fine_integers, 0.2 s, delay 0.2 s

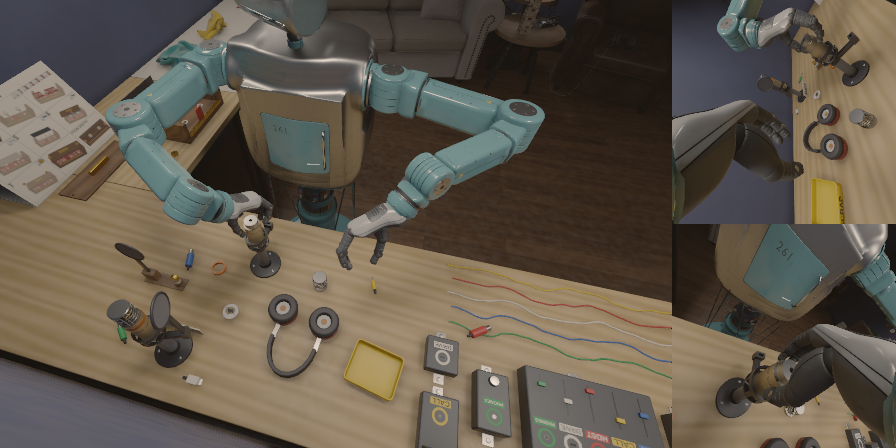R 437 -14 191, -1 1 -100, -89 45 1, 46, tips 15 16 125, 21 77 126, 4 77 125. L 487 268 232, 39 3 -92, -44 88 -16, 42, tips 15 -18 125, 21 -75 126, 4 -76 125. Base. Camera 834 302 823, -58 -15 -80, -26 97 0
43720,-1433,19145,16518,-26689,-178,4615,1532,1592,12461,2141,7667,12556,355,7748,12529,48720,26780,23155,-6722,26575,-1027,4242,1491,-1821,12462,2126,-7544,12572,449,-7584,12537,0,0,0

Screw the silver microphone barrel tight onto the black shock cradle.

43827,-1499,19128,18518,-25399,-30,4614,1517,1562,12462,2138,7673,12554,357,7753,12525,48709,26775,23144,-6718,26577,-1037,4240,1501,-1796,12463,2122,-7550,12570,453,-7590,12533,6,4,1
